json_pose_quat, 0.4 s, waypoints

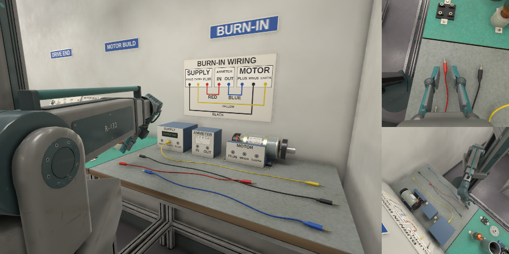R 107 610 80, -50 28 -82, 49 87 0, 25. Base. Camera 238 -257 337, 17 97 -19, 99 -17 0
{"arm": {"position": [0.107, 0.610, 0.080], "rotation": [0.290, -0.239, -0.924, -0.077], "gripper": 0.025}, "base": [0.000, 0.000, 0.000]}

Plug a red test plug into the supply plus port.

{"arm": {"position": [0.097, 0.615, 0.020], "rotation": [0.290, -0.239, -0.924, -0.076]}}
